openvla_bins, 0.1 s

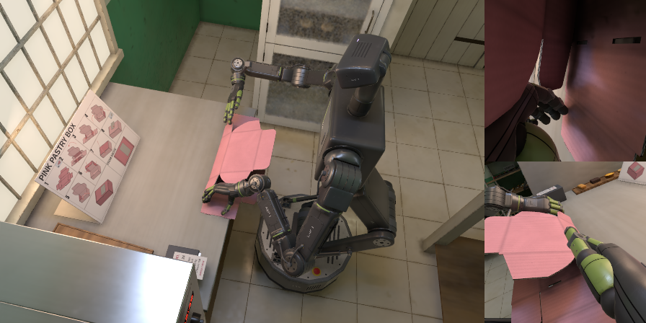R 20 -215 1605, 55 83 13, -70 54 -46, 20, tips 55 104 74, 26 141 100, -1 138 116, -17 145 98, -40 123 85. L -101 172 1414, -46 80 38, 76 58 -28, 65, tips 12 -8 124, 19 -87 125, 4 -88 126, -13 -89 122, -27 -88 110. Base. Camera 2075, 4 -56 -83

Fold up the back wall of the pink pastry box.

130 115 137 129 130 134 70 128 128 128 128 128 128 129 130 126 128 128 128 128 128 128 128 128 128 128 128 128 176 128 128 128 128 128 128 128 128 128 128 128 128 128 128 128 128 128 128
